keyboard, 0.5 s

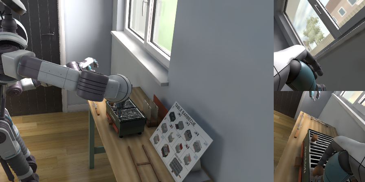R -45 892 1556, 0 100 1, 3 -1 100, 14, tips 21 34 153, 23 83 154, 9 55 87. L -291 869 2216, 39 69 61, -36 73 -59, 24, tips 22 -36 153, 30 -80 155, 6 -81 155. Base. Camera 1053, 3 43 90, 100 -7 0

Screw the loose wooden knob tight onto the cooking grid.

R> x11 thumb -21 11 0 index 20 -10 0
